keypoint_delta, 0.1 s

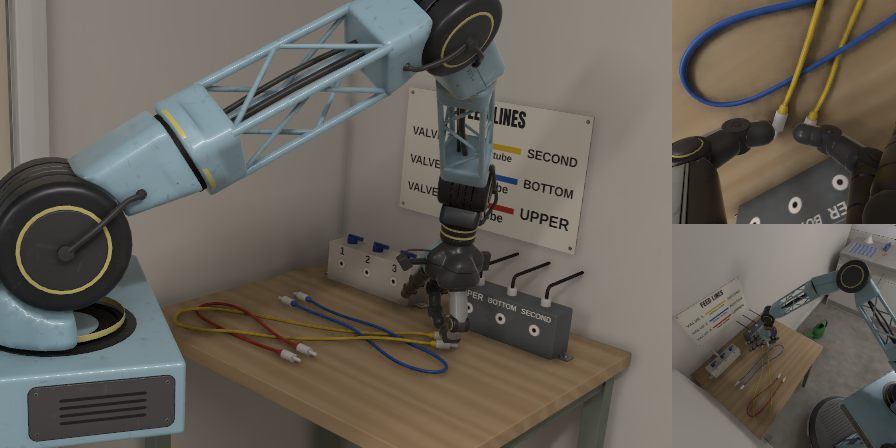R 225 595 1464, -4 99 12, -22 -13 97, 17, tips 0 -22 158, 30 123 158, 0 19 160, -30 123 158. Base. Camera 629, 2 27 96, 100 -6 0

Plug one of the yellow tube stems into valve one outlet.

R499522498500502498497499506t500500500i500502498m500500500r500502498 B500500500
